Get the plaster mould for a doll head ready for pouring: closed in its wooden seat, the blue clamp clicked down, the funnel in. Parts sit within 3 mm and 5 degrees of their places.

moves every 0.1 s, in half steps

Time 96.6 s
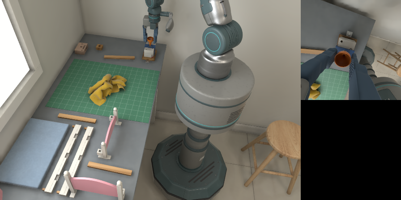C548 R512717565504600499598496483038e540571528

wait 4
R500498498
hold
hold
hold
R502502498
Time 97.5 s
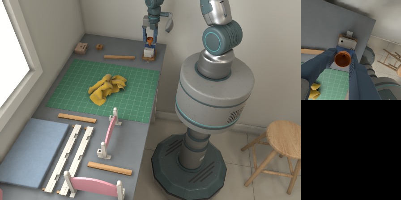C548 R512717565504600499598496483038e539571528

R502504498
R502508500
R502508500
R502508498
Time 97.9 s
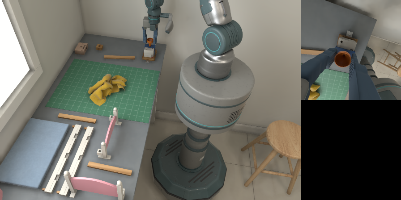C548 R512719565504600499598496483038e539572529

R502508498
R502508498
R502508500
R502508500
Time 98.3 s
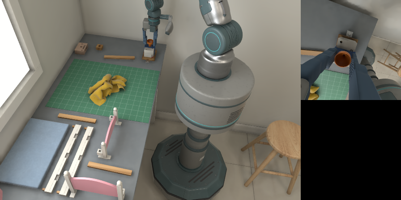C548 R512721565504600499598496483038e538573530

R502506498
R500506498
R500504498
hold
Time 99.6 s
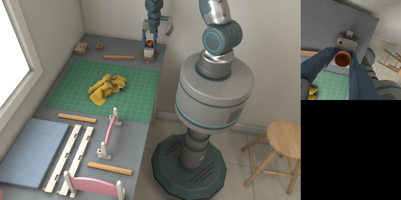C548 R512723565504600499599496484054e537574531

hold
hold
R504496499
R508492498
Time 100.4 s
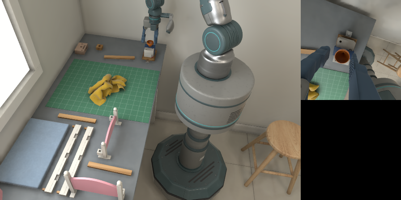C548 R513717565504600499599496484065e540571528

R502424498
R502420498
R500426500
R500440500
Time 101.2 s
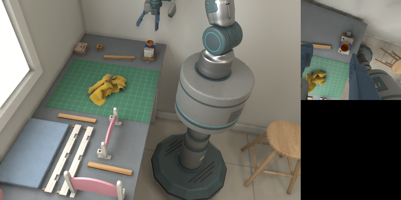C548 R513695565504600499599496484089e549560516

hold
hold
hold
hold
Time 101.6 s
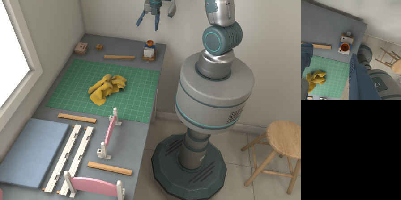C548 R513695565504600498599496484089e549560516

hold
hold
hold
hold
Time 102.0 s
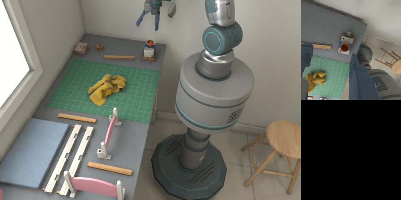C548 R513695565504600498599496484089e549560516

done
